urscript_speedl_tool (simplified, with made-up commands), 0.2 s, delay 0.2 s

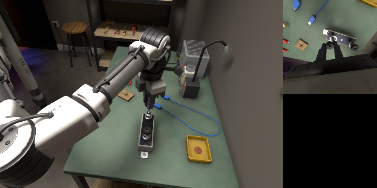R 43 428 407, 0 100 1, 40 1 -92, 24. Base. Camera 1408, 3 69 72, 100 -4 0

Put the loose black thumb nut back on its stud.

speedl(in_tool([-0.001, 0.003, 0.004, 0.00, 0.00, 0.00]), a=5)
rq_move(219)
set_base([0.000, 0.000, 0.00])
